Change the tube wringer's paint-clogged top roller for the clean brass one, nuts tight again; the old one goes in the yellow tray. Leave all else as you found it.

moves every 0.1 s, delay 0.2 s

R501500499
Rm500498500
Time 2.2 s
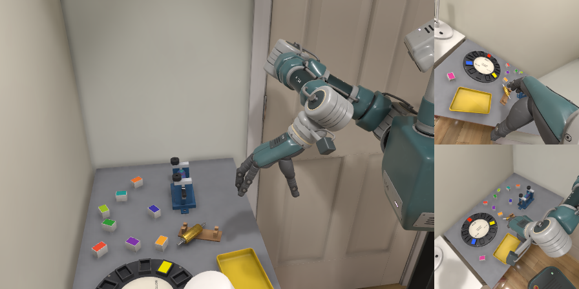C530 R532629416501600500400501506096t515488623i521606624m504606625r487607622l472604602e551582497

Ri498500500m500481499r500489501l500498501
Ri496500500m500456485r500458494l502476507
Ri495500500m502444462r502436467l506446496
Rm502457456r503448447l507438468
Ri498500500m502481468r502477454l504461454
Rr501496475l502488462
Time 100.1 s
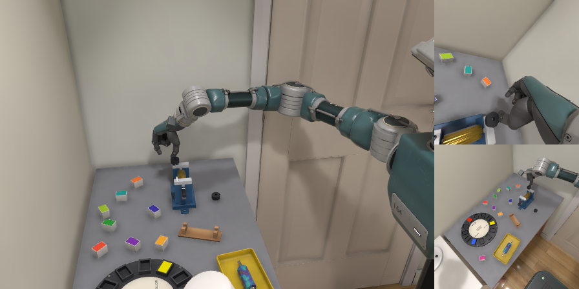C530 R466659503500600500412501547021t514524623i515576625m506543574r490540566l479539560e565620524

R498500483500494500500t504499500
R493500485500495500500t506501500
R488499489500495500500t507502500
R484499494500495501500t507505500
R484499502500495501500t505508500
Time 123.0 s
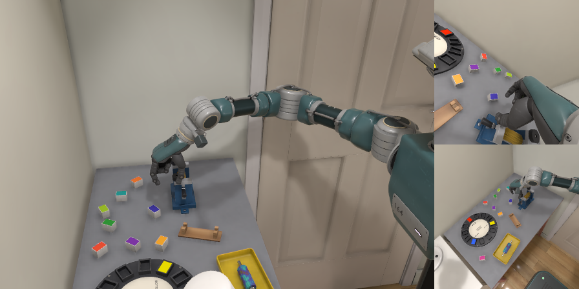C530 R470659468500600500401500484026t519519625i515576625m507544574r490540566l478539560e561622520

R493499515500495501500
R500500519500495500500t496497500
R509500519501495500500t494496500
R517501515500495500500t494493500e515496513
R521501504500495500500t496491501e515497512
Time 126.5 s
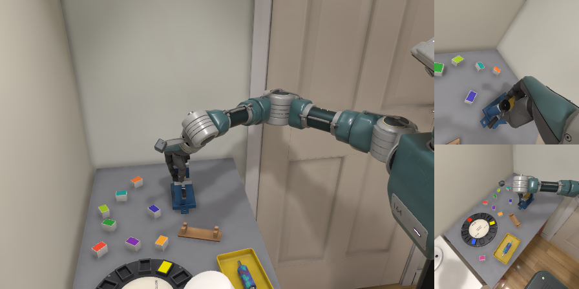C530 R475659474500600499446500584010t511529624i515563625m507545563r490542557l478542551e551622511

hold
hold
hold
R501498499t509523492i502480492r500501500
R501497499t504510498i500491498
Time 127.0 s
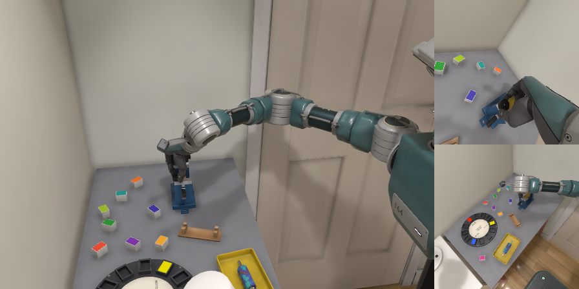C530 R475659474500600499439500579010t516529624i516563625m507545563r490542556l478542551e551622512

Rt500499500i501500500r500499500
Rt501499500i501501500r500499500
Rt502499500i501502500
R501496499t502499500i500502500
R501488499t501496500i500504500m500500501
R503478499t500490500i499509500m500499505r500498503l500500503
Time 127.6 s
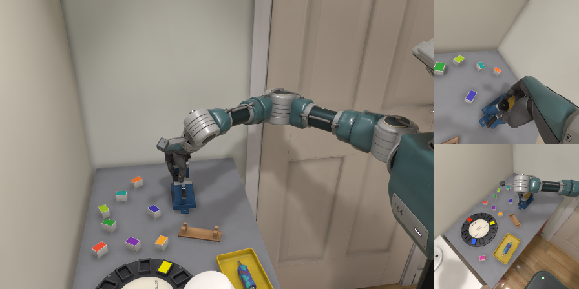C530 R475659474500600499439500579014t515527624i516566626m507545563r490542556l478542551e551621512

R511466498t500486500i499514500m500498507r500499506l501498505
R521459496t500487500i499513500m499498508l500499503
R532463495t500492500m499500506r500500503l501498505e510479510
R538474494r500500502e515473514
R533484495m500501502r500500502e515477513
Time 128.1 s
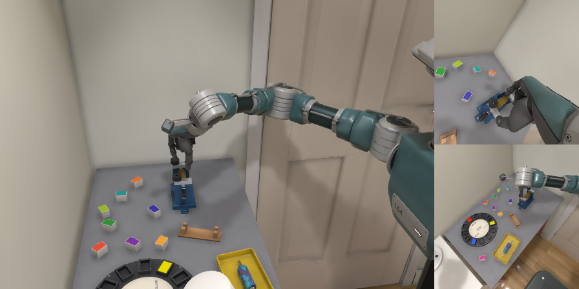C530 R479646473499600499439500579032t515514624i516579626m507543570r490540561l478540555e552617512

R523491496r500500502l500500502e511485509
R512497497m500500501r500500502e506493505
Rr500500502e502496501
hold
R501499499
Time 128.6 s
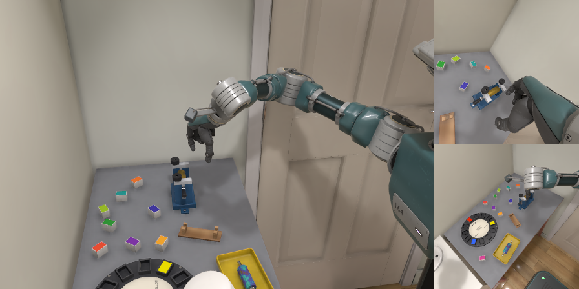C530 R493638471499600499439500579038t515510624i515583626m506544574r490540565l478539559e557607517

hold
hold
hold
hold
hold
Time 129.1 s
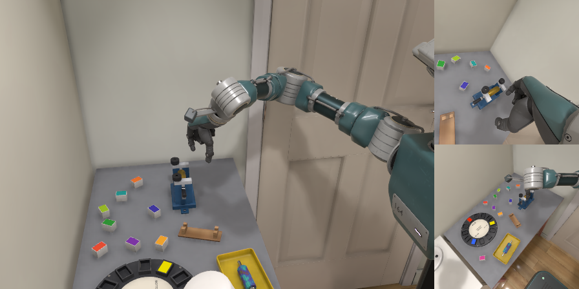C530 R493638471500600499439500579038t515510624i515583626m506544574r490540566l478539559e557607517

hold
hold
hold
hold
hold
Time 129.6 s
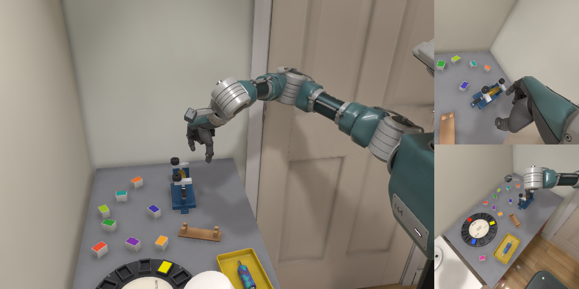C530 R493638471500600499439500579038t515510624i515583626m506544574r490540566l478539559e557607517

done
